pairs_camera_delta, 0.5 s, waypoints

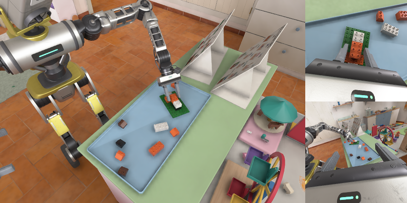R -368 120 466, 81 -32 48, 57 61 -55, 110. L 108 -23 966, 27 94 21, -91 31 -26, 47. Base. Camera 774, 0 -65 -76

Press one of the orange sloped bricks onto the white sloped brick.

R: position x=+0 y=+0 z=+0 | L: position x=-6 y=-50 z=-3 rotation rx=+1.1 ry=-9.3 rz=-10.2 | base forward=+0 left=+0 turn_left=+0.0
